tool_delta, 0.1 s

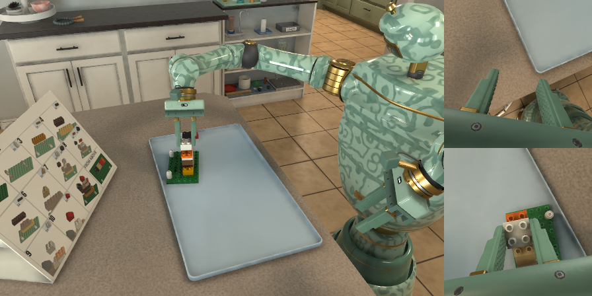R -104 584 877, 3 87 -50, -100 0 -5, 31. L 282 520 518, -55 82 16, 28 0 96, 50. Base. Camera 707, 0 57 82, 100 0 0

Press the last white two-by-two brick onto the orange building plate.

R500500501500500500469 L500500500 B500500500
